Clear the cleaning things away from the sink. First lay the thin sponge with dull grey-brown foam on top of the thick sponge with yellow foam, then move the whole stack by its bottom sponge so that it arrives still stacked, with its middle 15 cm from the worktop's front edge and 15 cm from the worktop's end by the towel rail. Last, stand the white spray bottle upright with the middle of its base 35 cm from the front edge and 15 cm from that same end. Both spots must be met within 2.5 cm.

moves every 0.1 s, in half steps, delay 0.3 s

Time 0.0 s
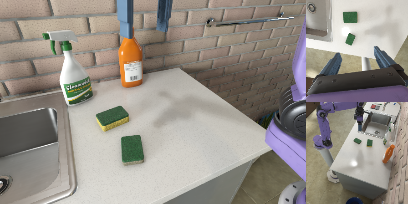C535 R496524352494600500570504571094e558474320

hold
R499510496500502500500
R496524487500506500500
R494536480500518500500
R493544476501534501500
R493548476501552501500
R493548476501568501500
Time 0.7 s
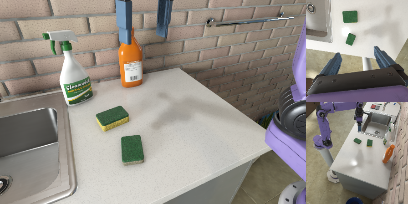C535 R495529349495600500575504566094e559474319

R493546476503580503500
R493546476504586504500
R493546479503588506500
R494542480503588508500
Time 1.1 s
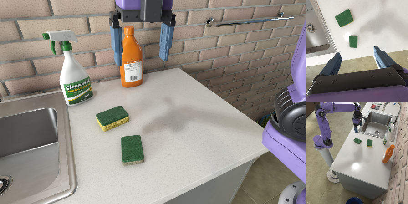C535 R493540344494600505597504524094e559474316

R494540480501590510500
R494540480501590510500
R494538480503588511500
R494536483503588514500
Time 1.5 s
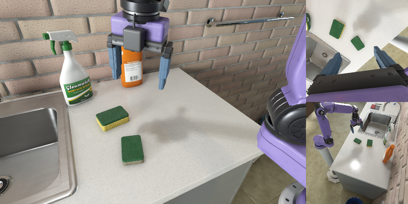C535 R492549339494599511590510459094e557473313

R494534483501588516500
R494532483501588516500
R494532486501588516500
R494534486501588518500
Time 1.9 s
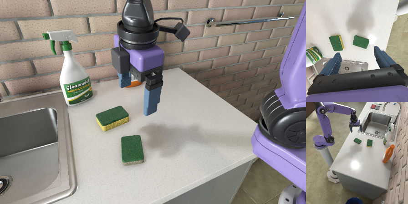C535 R491558335494598517544518412094e554473310

R494538483503586520500
R494542483503586520500
R494542486501586521500
R494542491501584524500
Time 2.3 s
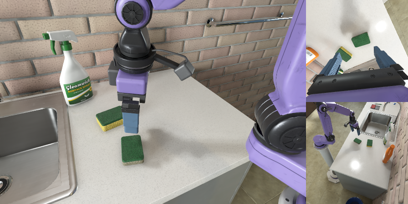C535 R489565332494597523478521405094e549473307

R494542494501582524500
R494540497501580524500
R496540501503572523500
R499540504503558520500
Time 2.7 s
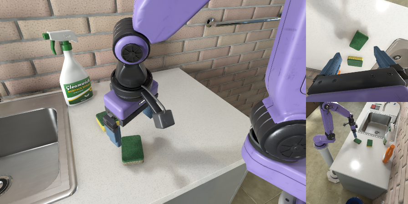C535 R488575329494596529423514438094e540474304

R497536506500540514500
R499532507500524508500
R497524506501512504500
hold
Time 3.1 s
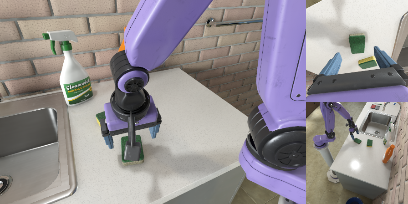C535 R487584330494594533403502476094e530475304

hold
hold
hold
R499516507
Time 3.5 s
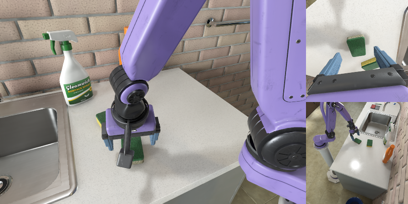C535 R487587331494594533402500482094e527477304

R496532516
R494542520
R496546518
R499540516
R499530510499500501460
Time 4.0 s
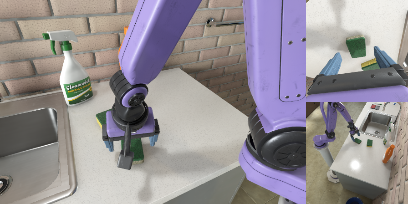C535 R487591333494594533402500482094e520479307

R499516507499500501460
R500506503500500500460
hold
R500500500500500500476
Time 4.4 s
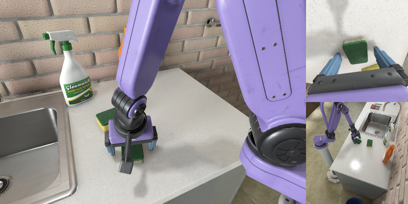C535 R486599336494594533402500482094e514483311

hold
hold
hold
hold
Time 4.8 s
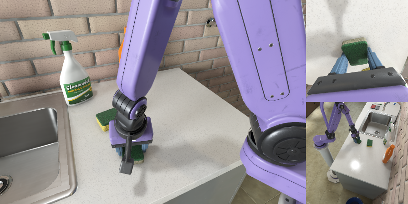C535 R486600336494594533402500482054e514483311

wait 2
R500482500500496500500
R499462501500492500500
R494446506500486500500
R491438511500482500500
